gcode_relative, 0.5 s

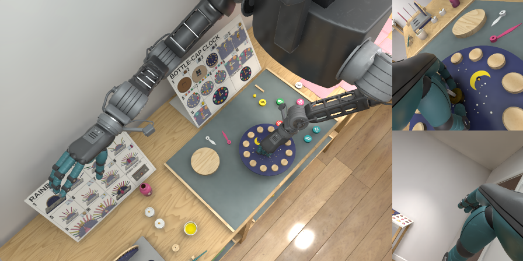R 747 -83 649, 72 16 -67, 67 6 74, 96, tips 15 -12 123, 21 106 124, 4 106 125, -13 107 122. L 166 64 40, -1 1 -100, -98 19 1, 17, tips 17 -24 107, 17 -69 108, 6 -44 74, -10 -41 66. Base. Camera 677 313 1439, -24 -34 -91, -71 70 -8

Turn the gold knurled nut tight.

T2 G91 G1 X2.0 Y-1.2 Z0.0 A0.0 B-0.1 C-12.4 S0.0
T2 M100 (thumb) 0.3 -5.8 -2.6
T2 M100 (index) 1.5 8.2 -3.0
T2 M100 (middle) 0.0 -0.5 -1.3
T2 M100 (ring) 0.0 0.0 -1.5
